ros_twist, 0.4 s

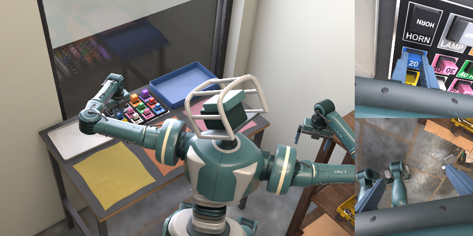R 328 -320 153, 0 0 -100, -1 -100 0, 110. L 326 562 45, 0 0 -100, 81 -59 1, 22. Base. Camera -1021 -112 1493, 69 19 -70, 30 -95 3

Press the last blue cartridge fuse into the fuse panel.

right_twist: {linear: {x: 0.000, y: 0.000, z: 0.000}, angular: {x: 0.00, y: 0.00, z: 0.00}}
right_gripper: {position: 0.110}
left_twist: {linear: {x: 0.000, y: 0.000, z: 0.000}, angular: {x: 0.00, y: 0.00, z: 0.00}}
left_gripper: {position: 0.034}
cmd_vel: {linear: {x: 0.000, y: 0.000}, angular: {z: 0.000}}
